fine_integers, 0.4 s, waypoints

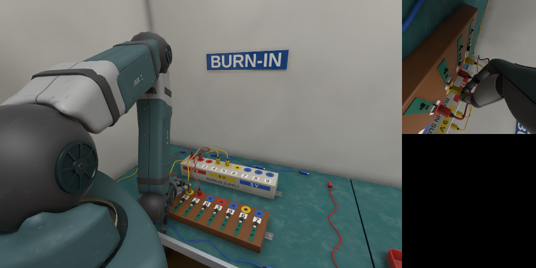R 425 225 66, 91 -7 -42, 8 100 1, 0, tips 15 39 124, 19 54 126, 6 45 63. Base. Camera 62 -236 508, 64 66 -39, 70 -71 -6
42493,22524,6559,817,20003,-413,0,1495,3851,12444,1853,5383,12646,641,4479,6301,0,0,0

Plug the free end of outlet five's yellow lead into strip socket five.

42445,22186,5483,762,20092,-474,0,1651,5644,11757,1973,3382,11838,641,4437,6329,-1,0,-3
